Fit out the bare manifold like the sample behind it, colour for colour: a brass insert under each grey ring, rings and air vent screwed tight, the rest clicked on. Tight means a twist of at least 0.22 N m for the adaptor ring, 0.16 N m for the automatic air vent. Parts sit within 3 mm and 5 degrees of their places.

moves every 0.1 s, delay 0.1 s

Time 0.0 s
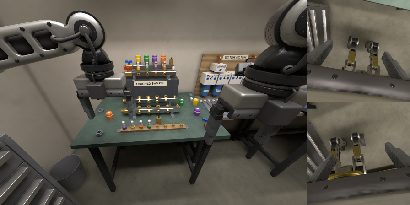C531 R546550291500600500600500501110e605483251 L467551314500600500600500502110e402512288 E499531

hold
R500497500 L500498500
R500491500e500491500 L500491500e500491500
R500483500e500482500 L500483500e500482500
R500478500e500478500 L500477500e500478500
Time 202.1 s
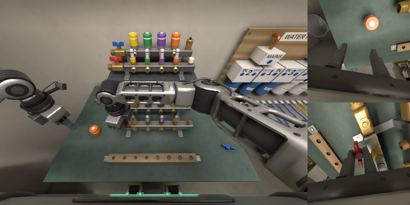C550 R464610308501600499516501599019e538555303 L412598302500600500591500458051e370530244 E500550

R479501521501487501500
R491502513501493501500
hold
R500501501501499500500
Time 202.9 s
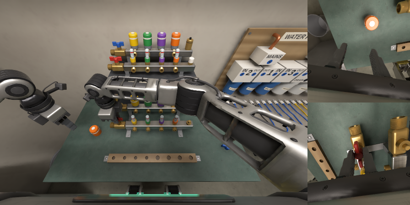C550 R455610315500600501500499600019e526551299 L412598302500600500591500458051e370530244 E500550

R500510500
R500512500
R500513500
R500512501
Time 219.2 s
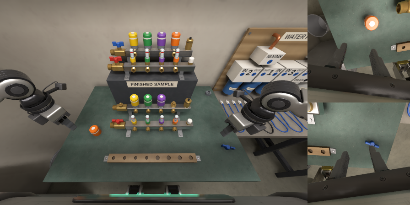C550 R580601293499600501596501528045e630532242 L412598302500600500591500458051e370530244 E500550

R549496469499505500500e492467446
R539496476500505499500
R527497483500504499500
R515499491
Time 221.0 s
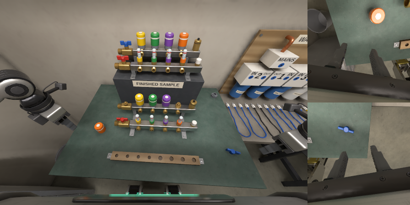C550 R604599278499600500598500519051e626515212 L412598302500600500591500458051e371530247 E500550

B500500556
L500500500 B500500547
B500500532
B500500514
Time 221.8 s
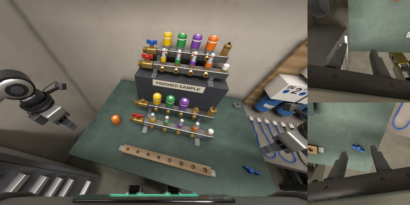C550 R604599278499600500598500519051e626515215 L412598302500600500591500458051e370530244 E500550

R505504512
R510509526501500500500
R516514541502500500500
R520518551502500500500
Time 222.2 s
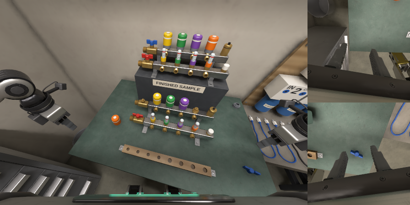C550 R607601286499600501598500519051e628518220 L412598302500600500591500458051e370530244 E500550

R522520557503500500500
R523520560504500500500
R524519560504500501500
R524519561504500501500
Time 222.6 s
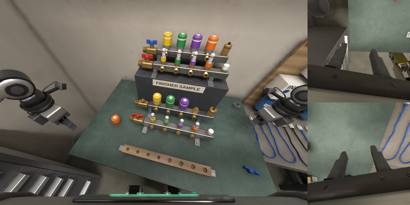C550 R617610310498600506598500519051e630530238 L412598302500600500591500458051e370530244 E500550

R524519562505500500500
R523519561506500500503e484523547
R522518556506500500500e480521546
R520515552506500500500e475521545
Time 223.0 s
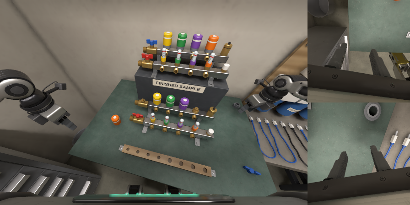C550 R627618337497599512598501519051e625542258 L412598302500600500591500458051e370530244 E500550

R516515542505500500500e474517540
R513513532504500500500
R509507520
hold
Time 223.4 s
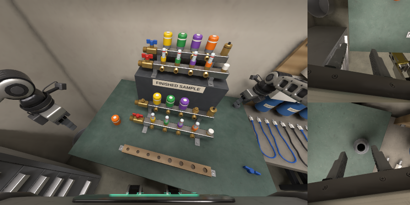C550 R633624353495598518598501519054e614550276 L412598302500600500591500458051e370530244 E500550

R501499501501500499500
R501500500
hold
hold
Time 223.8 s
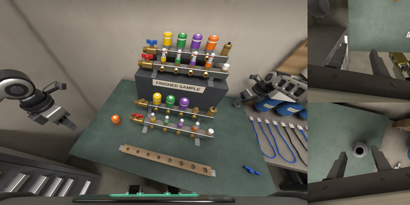C550 R634625354496598519598500519054e612550279 L412598302500600500591500458051e370530244 E500550

hold
R500508500500504500500
R501516501500509500500
R500517501
R500513500
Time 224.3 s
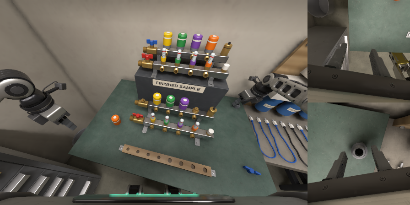C550 R634628354497598519599500512054e610552280 L412598302500600500591500458051e370530244 E500550

R500508500
R501503501500501500460
R500501501500501500460
R499500500500500500461
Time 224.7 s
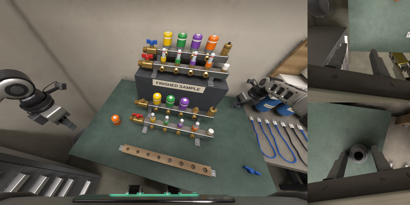C550 R634632354498598519599500510039e608554281 L412598302500600500591500458051e370530244 E500550

hold
R500498499
R497489498500497500500
R491480494501495500500
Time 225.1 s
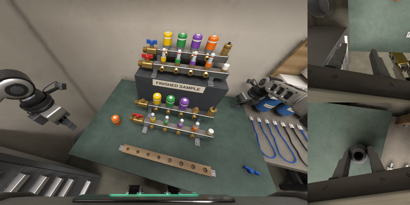C550 R633632354498598519599500510038e608554281 L412598302500600500591500458051e370530244 E500550

R482472488500493500500
R473469483500491500500
R464467480500489500500
R458466477500488501500
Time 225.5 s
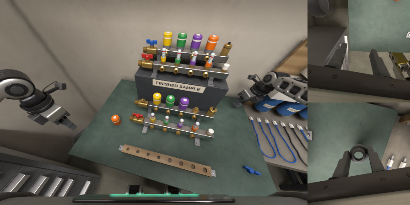C550 R626621350497598519598499521038e618547270 L412598302500600500591500458051e370530244 E500550

R454465476500488501500
R452467475499488500500
R450470476499488500500
R449472477499488501500e504489493
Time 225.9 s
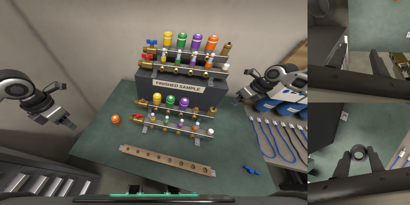C550 R607606339494598518593499538038e625540259 L412598302500600500591500458051e370530244 E500550

R448474478499488501500
R446477479500487501500
R443483482500487501500
R441489485499487500500
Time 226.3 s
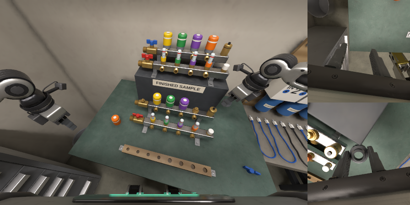C550 R584595329490598517584499554038e626537258 L412598302500600500591500458051e370530244 E500550

R443500492499487500500
R449511499500488500500
R462518505500492501500e484511526
R477519508500495501500
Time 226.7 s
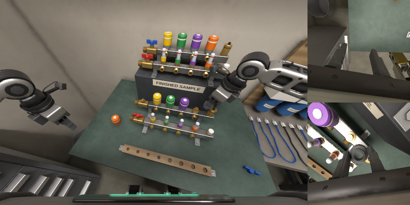C550 R560594325488598514572499569038e620542269 L412598302500600500591500458051e370530244 E500550

R489513506
hold
R500501501
hold
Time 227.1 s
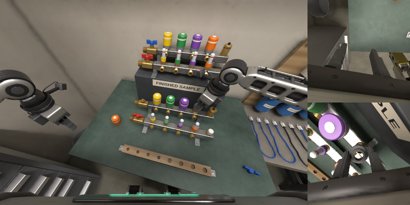C550 R553600328486598513569500572038e617545274 L412598302500600500591500458051e370530244 E500550

R500500500
R500502501500495500500
R501506502500488500500
R501510502500485500500
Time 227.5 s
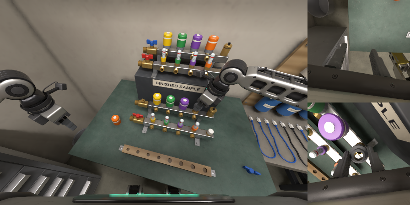C550 R553600328486598513567500574038e617545274 L412598302500600500591500458051e370530244 E500550

R500513500500485500500
R500512500500489499500
R500510500
R500507500500499500500
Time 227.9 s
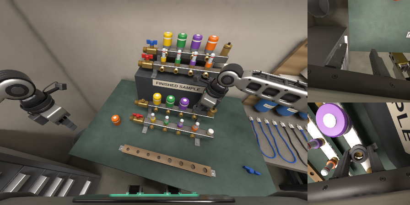C550 R554605328484598509550500586038e616546275 L412598302500600500591500458051e370530244 E500550

R500505500500501500500
R501502501501518500500
R501502501501541500500
R501502501500555500500
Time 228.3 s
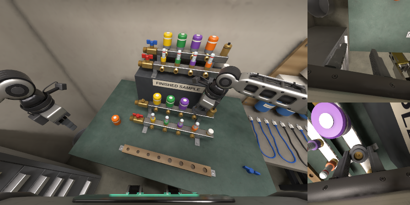C550 R554607328485598511558500581038e616547275 L412598302500600500591500458051e370530245 E500550

R501502501500560500500
R502502501500560500500e492506509
R502502501500560500500
R502502501501560500500
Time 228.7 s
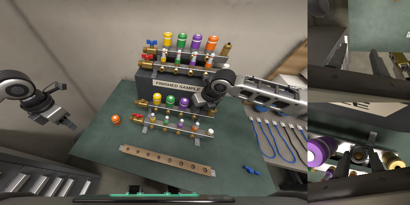C550 R554607328498598519600500510038e614550277 L412598302500600500591500458051e370530245 E500550

R502502501501560500500
R502502501500560500500
R502502500500561500500e484510512
R502502500501561500500
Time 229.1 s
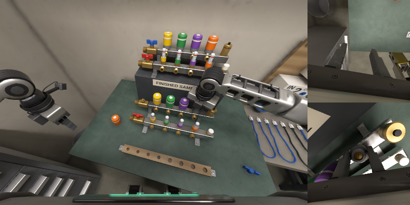C550 R554607328514598513570500429037e607555282 L412598302500600500591500458051e370530245 E500550

R501502500501559500500
R501502500500542500500
R501502501500519500500
hold
